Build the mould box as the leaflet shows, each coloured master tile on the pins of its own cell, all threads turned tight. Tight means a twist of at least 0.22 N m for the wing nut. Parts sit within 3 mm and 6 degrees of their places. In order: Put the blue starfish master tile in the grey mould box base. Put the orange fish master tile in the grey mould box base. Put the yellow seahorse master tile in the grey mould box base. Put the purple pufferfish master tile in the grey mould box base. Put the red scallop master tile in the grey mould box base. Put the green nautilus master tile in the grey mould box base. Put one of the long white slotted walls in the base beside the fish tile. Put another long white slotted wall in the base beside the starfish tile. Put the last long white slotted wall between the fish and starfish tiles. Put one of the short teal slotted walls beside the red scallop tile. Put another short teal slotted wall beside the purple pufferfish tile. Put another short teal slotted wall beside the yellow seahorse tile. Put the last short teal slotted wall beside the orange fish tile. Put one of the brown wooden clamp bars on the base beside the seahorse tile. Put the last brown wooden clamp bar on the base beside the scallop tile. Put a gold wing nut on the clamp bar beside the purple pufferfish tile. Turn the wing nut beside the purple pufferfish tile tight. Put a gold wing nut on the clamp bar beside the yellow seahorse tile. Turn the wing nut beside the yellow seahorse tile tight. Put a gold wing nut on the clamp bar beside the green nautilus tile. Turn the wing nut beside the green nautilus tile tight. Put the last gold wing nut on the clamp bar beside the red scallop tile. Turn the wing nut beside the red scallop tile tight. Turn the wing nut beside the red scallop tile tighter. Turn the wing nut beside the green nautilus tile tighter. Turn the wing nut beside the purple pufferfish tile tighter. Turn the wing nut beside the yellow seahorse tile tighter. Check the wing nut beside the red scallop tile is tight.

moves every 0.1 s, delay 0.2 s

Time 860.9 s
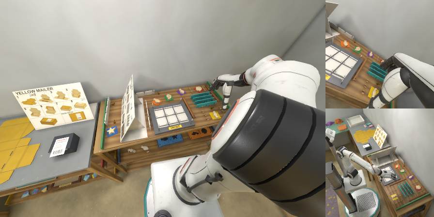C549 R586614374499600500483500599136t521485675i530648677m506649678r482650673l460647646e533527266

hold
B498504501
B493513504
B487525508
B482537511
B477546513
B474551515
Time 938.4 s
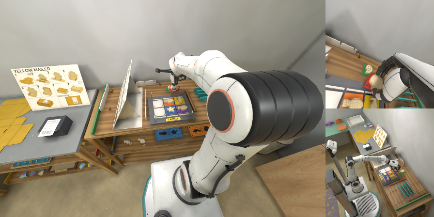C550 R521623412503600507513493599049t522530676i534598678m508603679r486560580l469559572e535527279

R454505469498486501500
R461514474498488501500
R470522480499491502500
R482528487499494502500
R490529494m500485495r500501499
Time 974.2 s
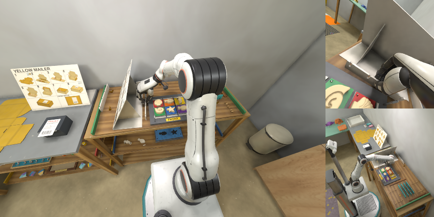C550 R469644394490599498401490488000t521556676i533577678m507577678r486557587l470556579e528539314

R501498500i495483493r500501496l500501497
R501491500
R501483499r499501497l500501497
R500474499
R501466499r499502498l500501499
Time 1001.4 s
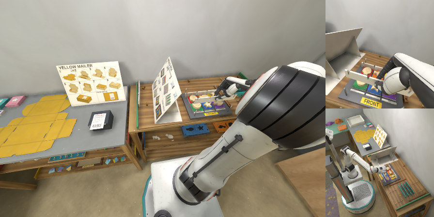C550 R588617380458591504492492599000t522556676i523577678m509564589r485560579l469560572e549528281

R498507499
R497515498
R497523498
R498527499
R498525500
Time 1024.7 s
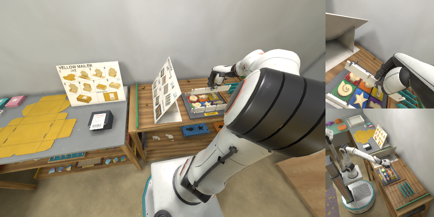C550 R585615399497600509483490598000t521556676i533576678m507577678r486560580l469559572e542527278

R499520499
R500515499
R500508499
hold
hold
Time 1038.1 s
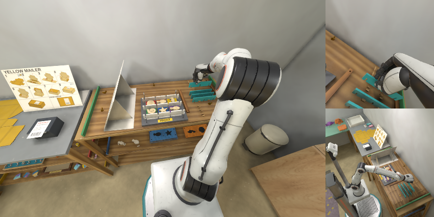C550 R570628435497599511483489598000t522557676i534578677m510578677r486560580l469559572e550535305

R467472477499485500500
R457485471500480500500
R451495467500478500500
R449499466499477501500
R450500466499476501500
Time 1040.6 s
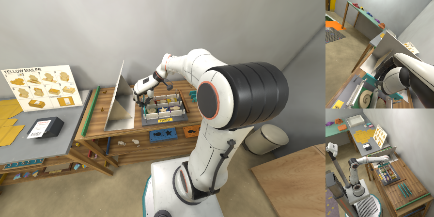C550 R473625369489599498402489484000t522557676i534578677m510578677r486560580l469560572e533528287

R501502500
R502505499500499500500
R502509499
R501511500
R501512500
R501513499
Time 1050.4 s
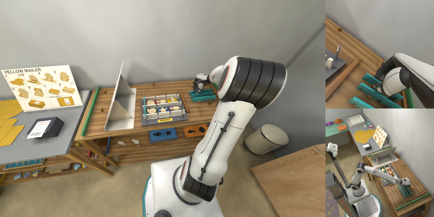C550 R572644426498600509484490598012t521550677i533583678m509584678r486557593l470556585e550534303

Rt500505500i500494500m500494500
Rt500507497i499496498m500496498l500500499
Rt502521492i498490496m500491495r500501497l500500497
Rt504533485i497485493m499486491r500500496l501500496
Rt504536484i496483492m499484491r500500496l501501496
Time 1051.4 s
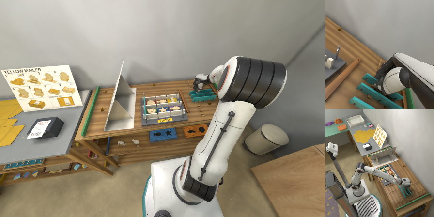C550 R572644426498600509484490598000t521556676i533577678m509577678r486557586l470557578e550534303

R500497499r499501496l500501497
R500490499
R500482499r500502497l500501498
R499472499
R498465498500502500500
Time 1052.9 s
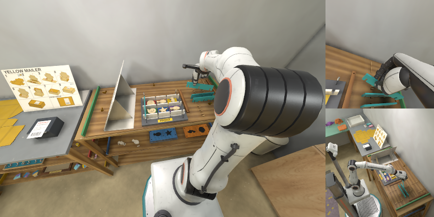C550 R561620419502600510526490596000t522556676i534576678m509577678r485561579l468559572e539527283

R483500490499517499500
R480500488499521499500
R478500486499524499500
R474500484499527500500
R471500482499530500500
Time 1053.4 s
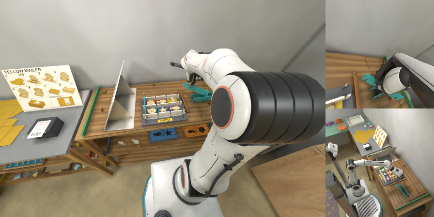C550 R552620413506599509558490581000t522556676i534576678m509577678r485561579l468559572e537527279

R470501482498531499500
R470502482498531500500
R474505484498528500500
R478510486497523500500
R485514490497516501500
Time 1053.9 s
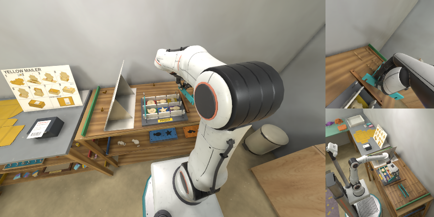C550 R537619403510599506593488536000t522556676i534576678m509577678r485561579l468559572e532528287

R491516494497509501500
R497512496498504501500
R499506498
hold
hold
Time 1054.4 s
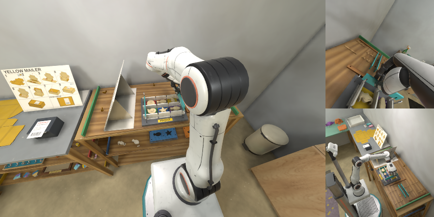C550 R531625400511599502598489516000t522556676i534576678m509577678r485561579l468559572e527531296

R500499499499500500500
hold
R501500499
R502505499499501501500
R502511499499503501500
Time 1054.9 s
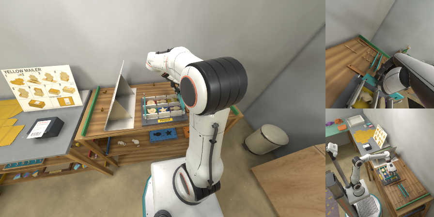C550 R531625400511599501598489516000t522556676i534576678m509577678r485561579l468559572e527531297

R501515499
R501516499
R501513499
R500509499
R500505499
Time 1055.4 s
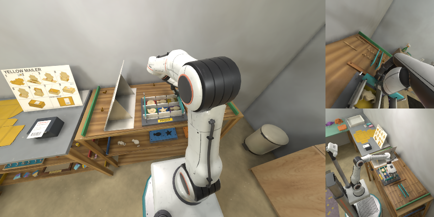C550 R532633400510599500599490513000t522556676i534576678m509577678r485561579l468559572e526533300

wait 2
Rt506535485i495482492
hold
R501499499
R502499499
hold
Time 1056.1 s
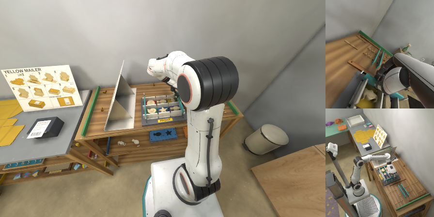C550 R531635400510600500599490513000t522556676i534577678m509577678r485561579l468559572e525533301

hold
hold
R501499498502500500500
R502499497503499501500
R502500497503499501500
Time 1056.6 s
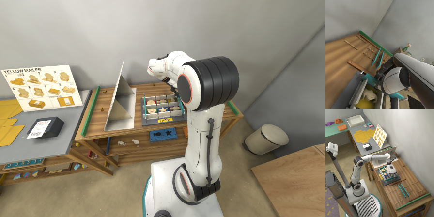C550 R532635399510600500599490513000t522556676i534576678m509577678r485561579l468559572e526533301

R501502497503500500500
R501503498
R501504499
hold
hold
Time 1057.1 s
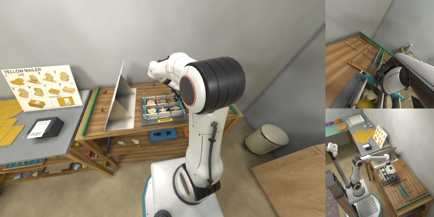C550 R532636399509599505599490513000t522556676i533576678m509577678r485561579l468559572e526532298

hold
R501502500498500500500
R500504501496500500500
R500505502496500500500
R500504501498500499500
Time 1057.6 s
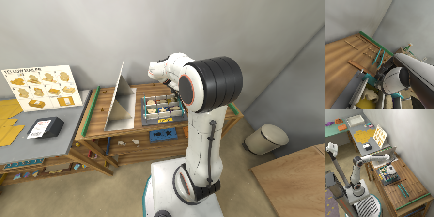C550 R532637399509600503599490514000t522556676i534577678m509577678r485561579l468559572e526532299

R501502500
R501500499500500500500
R501501499
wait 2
Rt503518494i498490496m499492496
Rt499500500i500499500m500499500
Rt500499500i500501500m500501500
Rt500499500i500502500m500502500
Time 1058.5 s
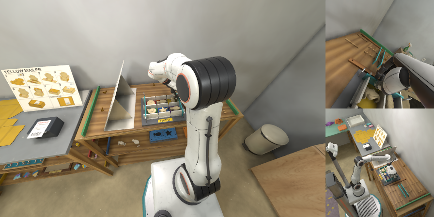C550 R532639400510599500599490514000t521555676i534577678m509577678r485561579l468559572e525533302

Rt500499500i500502500
Rt500498500i500503500m500502500
Rt500493500i500507500m500507500r500498505l501498504
hold
Rt500496500r500497509l501497508
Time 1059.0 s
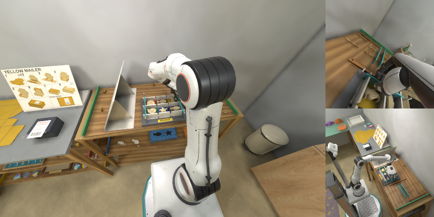C550 R532639399510599500599490514007t521552677i534581678m509581678r485561579l468559572e525534302

Rr500499506l501499505
Rr500500505l501500504
Rr500500503l501500502
Rr500500503l500500502
Rl500500502
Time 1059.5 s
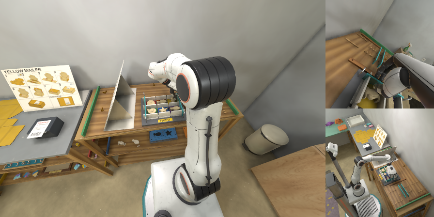C550 R532639399510599500599490514018t521547677i534586678m509586678r485558589l469556581e525534302

Rr500499502l501500502
hold
Rr500499501l501499501
R500495499t500503499i500498499m500499499
R501487499500499500500t501507498i499496498m500496498r500500498l500500499
R505478501500495500500t500502500i500498500m500499500r501500500l501500500
R511471503500489500500t501506498i499497499m500497499r500501498l500500499
R519474506500481500500t501512496i499494498m500495498r500500496l501500496
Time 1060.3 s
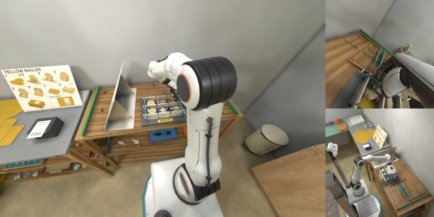C550 R532637399510599500598490514013t521550676i534584677m509585677r486557593l470555584e525533301

R526484508500473500500t501514495i499493498m500493497
R530494509501468501500t500508498m500496499r500500496l501501496
R533498510501466501500t500502500i500499500r500501496l501501496
R532499510502467500500t499487504i501506502m500506503r500501505l499500504
R528499509502471500500t499487504r500500507l499501505
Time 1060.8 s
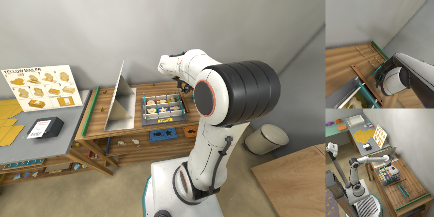C550 R543627404509600503585491552000t522562672i533578676m509578675r486557588l470556580e533528287

R525499507502473501500t499490503l500501504
R522499506502477501500l501500502
R519498506502482500500
R514498505502487500500l500499501
R511499503502490500500l500499501
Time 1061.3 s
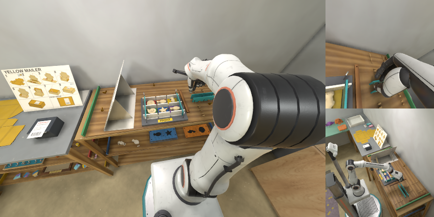C550 R557627409504600506545493589012t521549676i534583678m509584678r486557594l470557583e537527278

R509500502501492500500
R509500502501492501500
R510500503501490501500
R511500503501489500500
R512501504500488500500
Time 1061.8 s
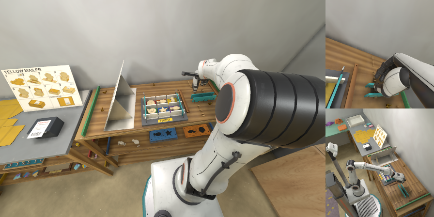C550 R563627412503600508525491596013t521549676i534583678m509584678r486557594l470555585e539527279

R513501504500487501500
R514501504501487501500
R515507505501485500500
R515515505500484500500
R512518504500488501500
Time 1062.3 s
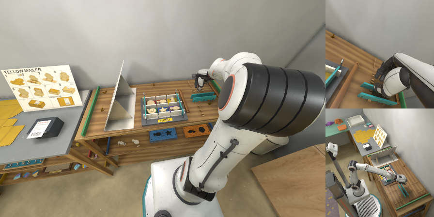C550 R569628414500600509502491600013t521549676i534583678m509584678r486557594l470555585e542528285

R506517502501494501500
R502511500
R500504499
hold
hold
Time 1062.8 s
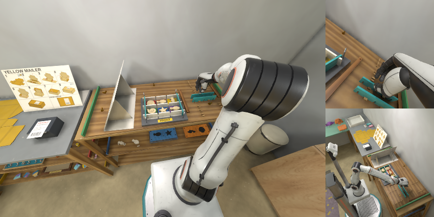C550 R574636416498600509484490598013t521549676i534583678m509584678r486557594l470555585e548531294

hold
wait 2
R499499499
hold
hold
R500505499500499500500
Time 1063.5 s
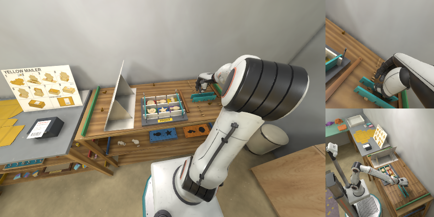C550 R573636416498600510484490598013t521549676i534583678m509584678r486557594l470555585e547530293

R500510499
R500513500
R500512500
R499511499
R499508499
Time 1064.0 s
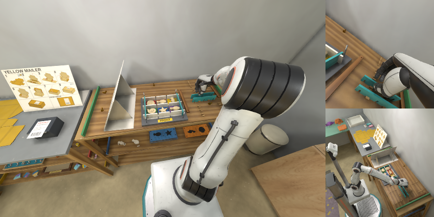C550 R573641416497600509483490598013t521549676i534583678m509584678r486557594l470555585e548531295

R500504499
hold
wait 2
Rt500505500i500496500m500496500
hold
Rt500505500i500495500m500495500
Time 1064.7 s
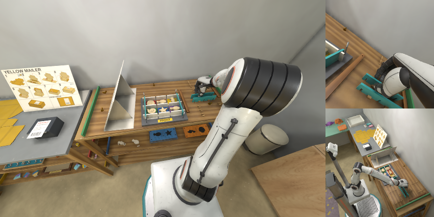C550 R573644416498600509483490598013t521549676i534583678m509584678r486557594l470555585e549532297

Rt500504500i500495500m500495500
Rt500499500i500495500m500495500
Rt501507498i499497499m500498499l501500499
Rt502522492i498493496m499493495r500500496l501501497
Rt504534486i497487494m499488493l501501496
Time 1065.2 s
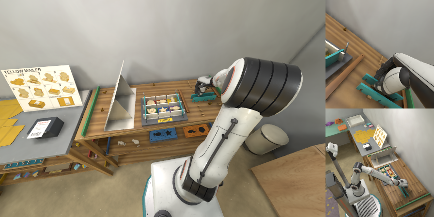C550 R573644416498600510483490598003t521553677i534578679m509578678r486557594l470555585e549532297

Rt504535485i496484493m499485492r500500496l501501496
Rr500500496l501501496
Ri496483493m498484492r500500496
Rr500501496l500501497
Rr499501496l500500497
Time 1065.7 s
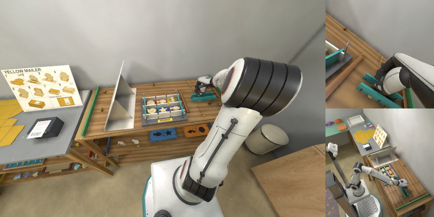C550 R573644416498600509483490598000t521556676i533578678m509577677r486557588l470557579e549532297

R500495500r499501496l500501497
R500487500
R499476499r500501497l500501497
R499466499
R494460497500504500500r500502498l500501498
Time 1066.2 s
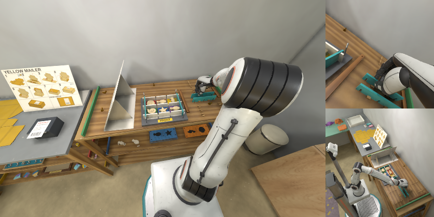C550 R573642416497600509483490598000t521556676i533577678m508577677r486558582l469558575e549531296

R486458495500510500500
R480465493500514499500
R478481492500515499500
R479493493499514500500
R480496494499513500500
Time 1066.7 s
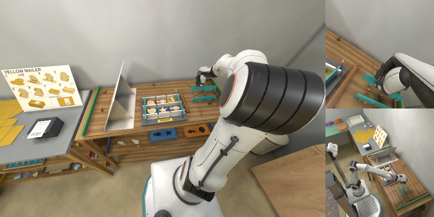C550 R568622415499599510496490599000t521556676i533577678m508577677r486560580l469560572e542528284

R481496494500512499500
R481497493500512500500
R482499494500512500500
R482500494500512500500
R480500494499514500500
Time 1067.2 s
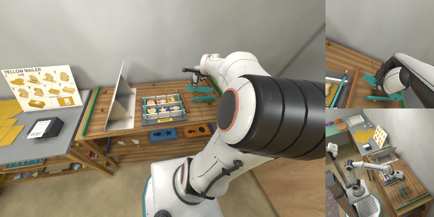C550 R558620411502600510522490597000t521556676i533577678m508577677r486560580l469560572e538527275

R477499493499516500500
R472499492499519499500
R468500490499523499500
R464500489500526500500
R459500487500529500500
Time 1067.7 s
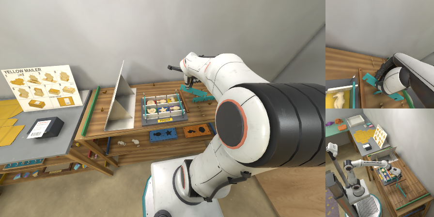C550 R548620408504600509545490589000t521556676i533577678m508577677r486560580l469560572e536526272

R455500486499531500500
R455502486498531500500
R457504487497530501500
R463508488497525501500
R471512490497520501500
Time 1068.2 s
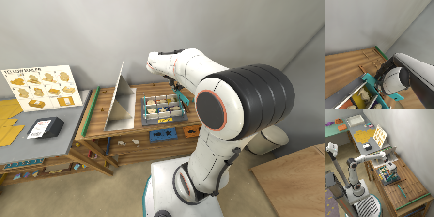C550 R524619400510599507587488547000t521556676i533577678m508577677r486560580l469560572e530528285

R483515494497513501500
R492515496498506501500
R498509497498502501500
hold
hold
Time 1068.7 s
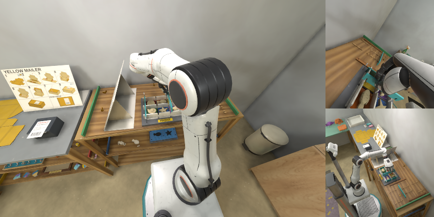C550 R511625396512599503598488517000t521556676i533577678m508577677r486560580l469560572e521533298

Rt503533486r499501499
hold
hold
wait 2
R501505501500500501500
R501510502499500502500
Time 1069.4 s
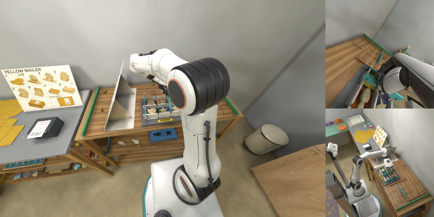C550 R511625396511599501598489517000t521556676i533577678m508577677r485561579l469560572e521533299

R501514501
R501515499
R501514499
R501510499
R501505499
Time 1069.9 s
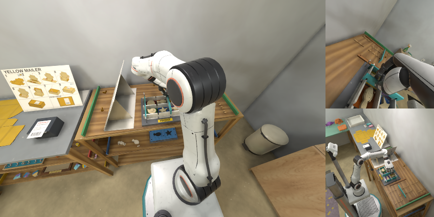C550 R511632396510600500598490517000t521556676i533577678m508577677r485561579l469560572e520534301

hold
hold
hold
R501499498502500501500
R501500497504500501500
R501500497504500500500
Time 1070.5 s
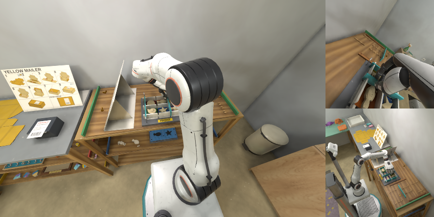C550 R511635396510600500598491517000t521556676i533577678m508577677r485561579l469560572e519534302

R501502497503500500500
R501503498
R501503499
R501502500
hold
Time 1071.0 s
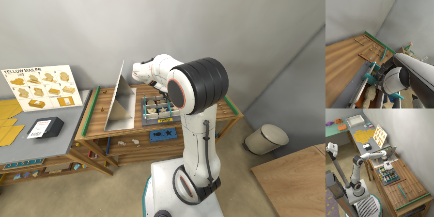C550 R511636396509599506598490516000t521556676i533577678m508577677r485561579l469560572e520533299

R501499499
hold
hold
R500502500498500500500
R500504501496500500500
R501505502496500499500
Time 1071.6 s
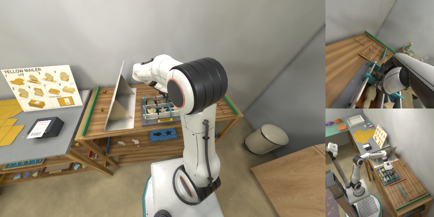C550 R511637396509599506598490516000t521556676i533577678m508577677r485561579l469560572e520533300

R501503501
R501502500499500500500
R501502500
hold
R501502499
